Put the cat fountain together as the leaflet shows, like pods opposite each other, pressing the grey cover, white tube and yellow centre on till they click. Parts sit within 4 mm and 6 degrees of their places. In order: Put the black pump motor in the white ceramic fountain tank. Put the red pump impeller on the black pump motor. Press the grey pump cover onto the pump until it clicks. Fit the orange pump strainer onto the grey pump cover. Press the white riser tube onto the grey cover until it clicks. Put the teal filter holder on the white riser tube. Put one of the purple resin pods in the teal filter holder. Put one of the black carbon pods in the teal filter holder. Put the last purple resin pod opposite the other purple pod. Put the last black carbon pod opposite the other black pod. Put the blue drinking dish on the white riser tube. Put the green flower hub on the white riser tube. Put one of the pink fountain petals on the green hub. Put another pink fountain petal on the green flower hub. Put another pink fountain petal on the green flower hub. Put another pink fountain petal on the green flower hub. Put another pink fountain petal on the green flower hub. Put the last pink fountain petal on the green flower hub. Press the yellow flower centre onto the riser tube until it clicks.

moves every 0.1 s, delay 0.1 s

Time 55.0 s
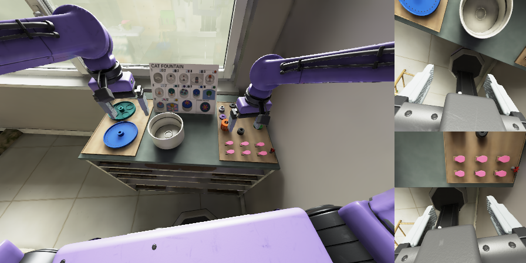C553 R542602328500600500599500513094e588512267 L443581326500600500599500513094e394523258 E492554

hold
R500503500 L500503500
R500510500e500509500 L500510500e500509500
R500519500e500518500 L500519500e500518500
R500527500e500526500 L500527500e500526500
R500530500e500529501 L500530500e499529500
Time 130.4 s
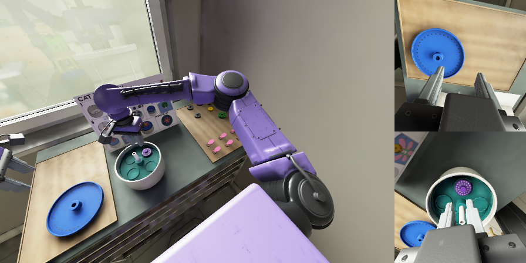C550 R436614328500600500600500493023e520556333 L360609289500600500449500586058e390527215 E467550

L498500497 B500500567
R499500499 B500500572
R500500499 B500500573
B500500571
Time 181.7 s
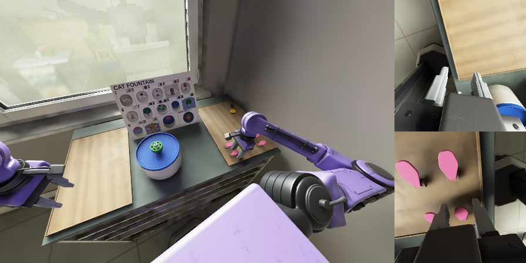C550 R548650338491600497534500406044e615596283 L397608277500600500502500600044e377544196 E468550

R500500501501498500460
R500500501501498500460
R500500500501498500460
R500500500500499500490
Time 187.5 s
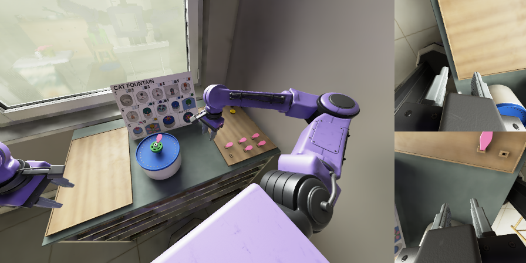C550 R514627347493600498564502424038e597569320 L397609277500600500502500600044e377544196 E468550

R576540508498522500504
R558540506498521500500
R538539504498518500500
R520535502498512499500
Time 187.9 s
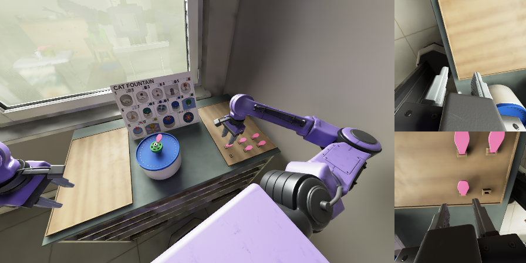C550 R538639350491600497546501411044e610585302 L397609277500600500502500600044e377544196 E468550

R509529501
R503519500
R501510500
hold
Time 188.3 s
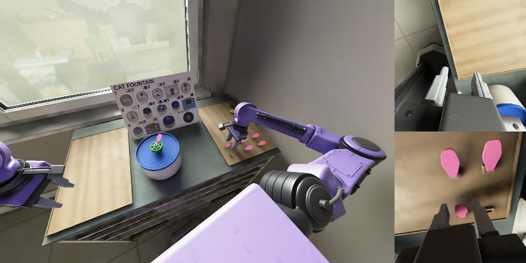C550 R543649350492600496536499407044e612587299 L397609277500600500502500600044e377544196 E468550

hold
hold
hold
R500500500501501500460
R500500500501501500460
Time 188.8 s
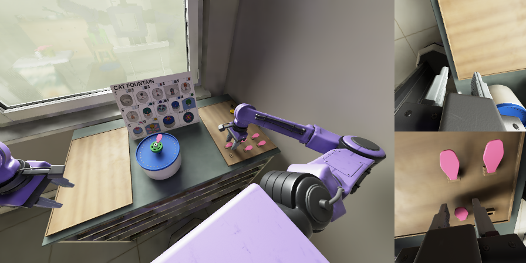C550 R543650351492600496536499407044e612587299 L397609277500600500502500600044e377544196 E468550

R500500500500500500465
R500500500500500500500
R500498500
R500491500500498500500
R498481500501494500500
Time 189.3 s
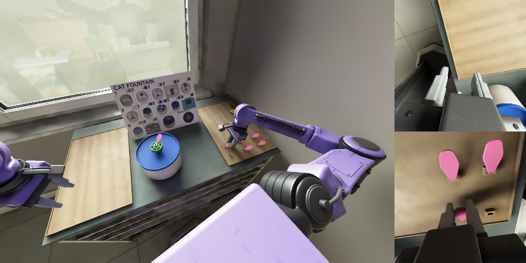C550 R543650351492600497536500407023e612587299 L397609277500600500502500600044e377544196 E468550

R486467498502480500500
R471456496503466500500
R451451493503458500500
R435452491503458499500
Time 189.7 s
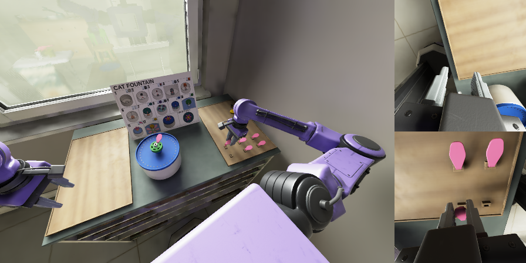C550 R539642350492600497551502414023e610585301 L397608277500600500502500600044e377544196 E468550

R424456488503462499500
R419460488503466500500
R417463486502466500500
R415465486502464500500
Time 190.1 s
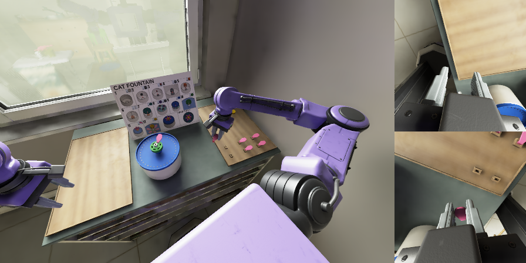C550 R518627347495600498583503444023e599571318 L397609277500600500502500600044e377544196 E468550

R414466486502462500500
R413467486502461500500e420461529
R412468486502462500500e418471522
R412470486502463500500e416478515
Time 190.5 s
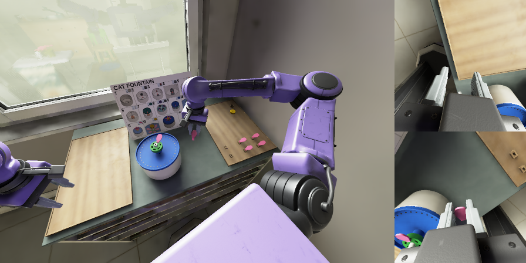C550 R491616343497600498598503482023e575554331 L397609277500600500502500600044e377544196 E468550

R411474486501461500500e413484508
R412481486501458500500e414494503
R421495488501454500500e422507501
R435509490501453500500e435519500
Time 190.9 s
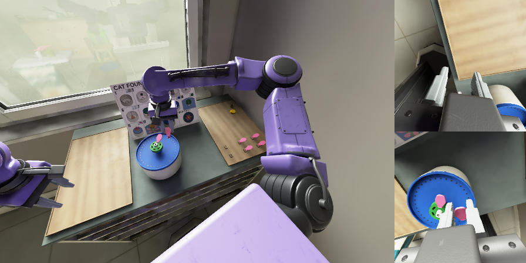C550 R463607339499600499597501525023e547547335 L397608277500600500502500600044e377544196 E468550

R456520493501459500500e456523501
R476523497501468500500e475522502
R490517499501480501500
hold
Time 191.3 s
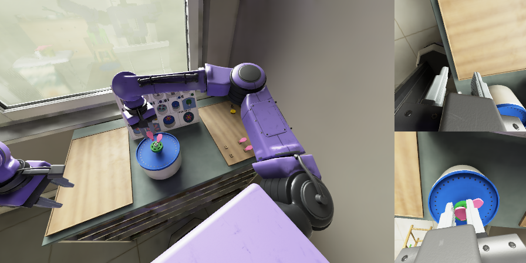C550 R447611336501600500575500566023e530553335 L397609277500600500502500600044e378544196 E468550

R499504500
hold
hold
hold
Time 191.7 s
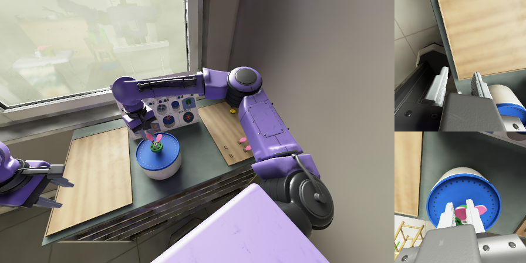C550 R445613336500600500569500572023e529555336 L397608277500600500502500600044e377544196 E468550

R500501501499499499500
R500502500499498499500
R499504500499498499500
R499505499
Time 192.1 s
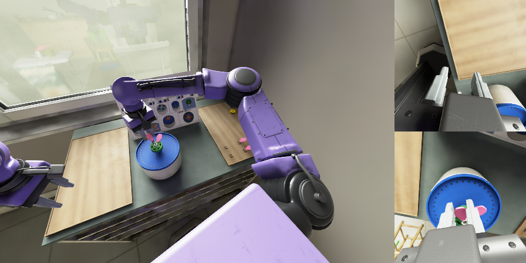C550 R445613336500600500568500573023e529555336 L397608277500600500502500600044e377544196 E468550

R500507500
R500508500500499500500
R500510500
R500511500
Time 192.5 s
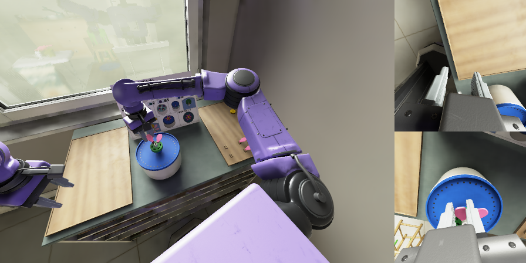C550 R445615336501600499567500574023e529556336 L397608277500600500502500600044e377544196 E468550

R500508500500500500500
hold
hold
hold
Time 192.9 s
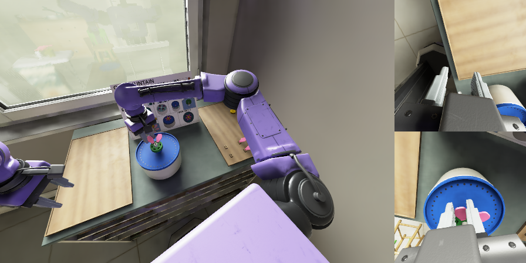C550 R445618336501600499567500574023e528557336 L397608277500600500502500600044e377544196 E468550

R500501500500500500510
R500500500500500500507
hold
hold
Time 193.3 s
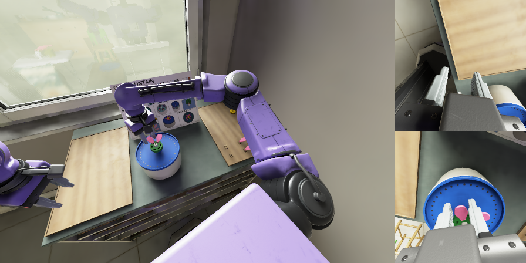C550 R445618336501600499567500574030e528557336 L397608277500600500502500600044e377544196 E468550

R501499500
R501492500
R502483500500502500500e502494499
R509475501500513500500e510485498
R520472502500526501503e522481499
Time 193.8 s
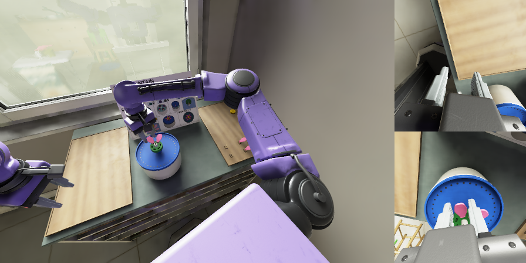C550 R445615336501600499568500573030e529556336 L397608277500600500502500600044e377544196 E468550

R541479503499536501500e544479501
R562488504499540501500e564485502
R577499506499537501500
R585508506499534501500
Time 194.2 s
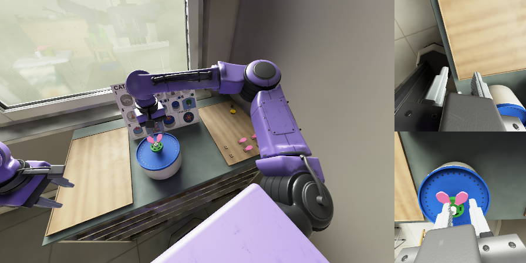C550 R459609338499600499590501543033e540551336 L397609277500600500502500600044e378544196 E468550

R586514506499531501500e586510490
R586518505498531500504e586519484
R586519505498532500500e584527477
R586520505498534500500e582535469
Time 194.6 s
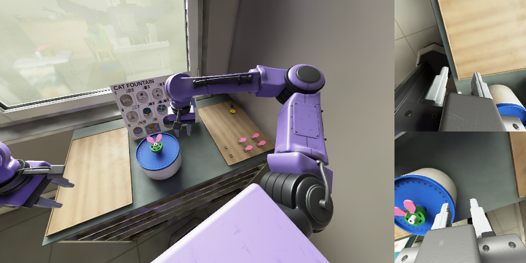C550 R486613340497600499600504509037e568552334 L397609277500600500502500600044e377544196 E468550

R586520505498535500500
R586521505497536500500
R586521505497536500500
R585521505497535500503
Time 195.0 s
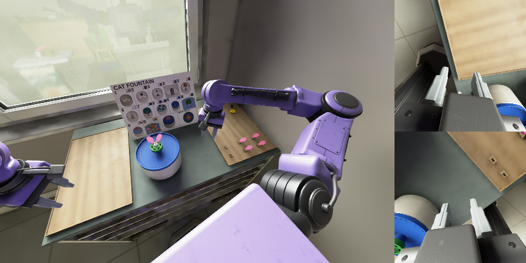C550 R513619342494600498595505471037e594565322 L397608277500600500502500600044e377544196 E468550

R585522505498532499500
R585523505498529499500
R585526505498529499500
R584529505497531499503
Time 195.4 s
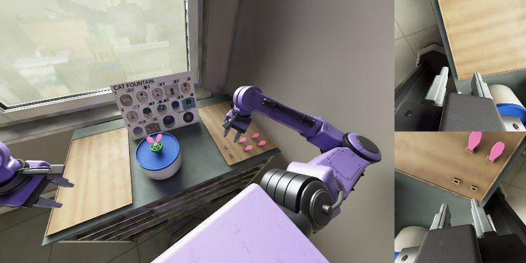C550 R540626343492600498579505439040e610587301 L397608277500600500502500600044e377544196 E468550

R578535505496537499500
R567541504496540499500
R547543503496535498500
R528543501497526498500
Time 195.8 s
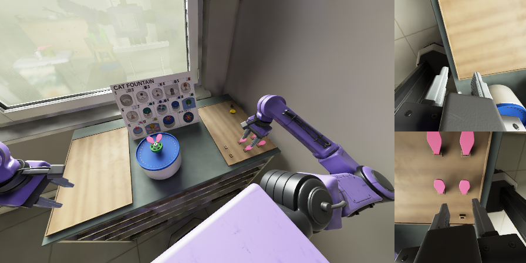C550 R563637345491600497550502413043e614599281 L397608277500600500502500600044e377544196 E468550

R513536500499515498500e496513487
R505529500500508499500
R502518500
hold
